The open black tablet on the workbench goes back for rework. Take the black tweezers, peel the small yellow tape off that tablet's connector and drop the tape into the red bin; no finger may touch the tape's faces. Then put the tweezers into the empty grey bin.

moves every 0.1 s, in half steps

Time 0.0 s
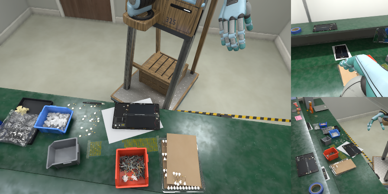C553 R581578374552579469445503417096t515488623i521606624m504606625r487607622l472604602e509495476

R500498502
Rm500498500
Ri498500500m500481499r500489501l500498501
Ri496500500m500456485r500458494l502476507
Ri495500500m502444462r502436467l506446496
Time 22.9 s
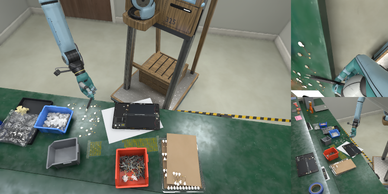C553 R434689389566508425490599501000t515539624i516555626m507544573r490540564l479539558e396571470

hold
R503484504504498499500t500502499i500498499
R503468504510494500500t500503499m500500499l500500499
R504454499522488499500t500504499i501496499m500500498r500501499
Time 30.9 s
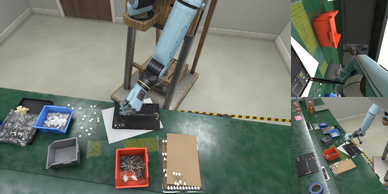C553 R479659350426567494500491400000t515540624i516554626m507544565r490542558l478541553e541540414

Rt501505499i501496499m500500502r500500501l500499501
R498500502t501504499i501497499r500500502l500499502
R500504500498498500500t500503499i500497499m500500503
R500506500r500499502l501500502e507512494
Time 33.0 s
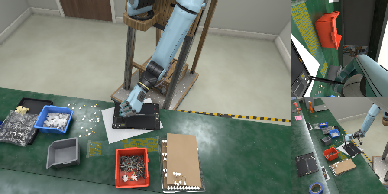C553 R479662350425566490503489401000t515540624i516554625m507544568r490541560l479540555e542543412

hold
R500498500502502500500
R500500498502504500500
R502500498504506499500
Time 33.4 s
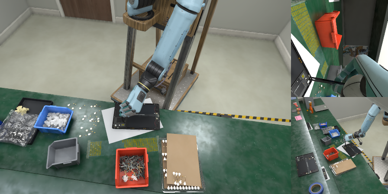C553 R479662349425566492502489401000t515540624i516554625m507544567r490541560l479540555e542543412

R502502498504508499500
R502502498504508499500
R502500498504506499500
R500500500504504499500
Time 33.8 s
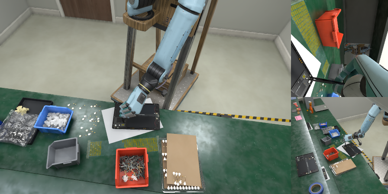C553 R479663349425566496498492400000t515540624i516554625m507544567r490541560l479540555e543543413

R500498500
hold
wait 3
R498498500
hold
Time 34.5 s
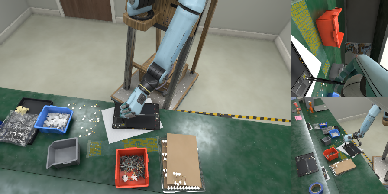C553 R479663349425566498497493400000t515540624i516554625m507544567r490541560l479540555e544543413

R498498498
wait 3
R500498500
hold
hold
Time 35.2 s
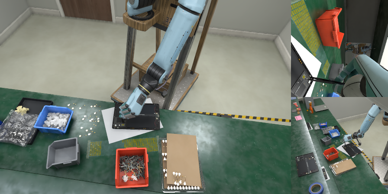C553 R479663348425566498497493400000t515540624i516554625m507544567r490541560l479540555e543544412

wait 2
R500500502
hold
R500500500
hold
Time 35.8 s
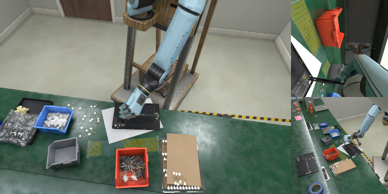C553 R479663348425566498497493400000t515540624i516554625m507544567r490541560l479540555e543544412

hold
R500498502
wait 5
R500500502
hold
hold
hold
hold
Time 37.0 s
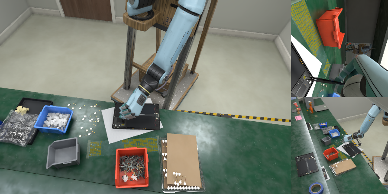C553 R479663348425566498497493400000t515540624i516554625m507544567r490541560l479540555e543544412

R500498500
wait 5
R500498500
R500500500
hold
hold
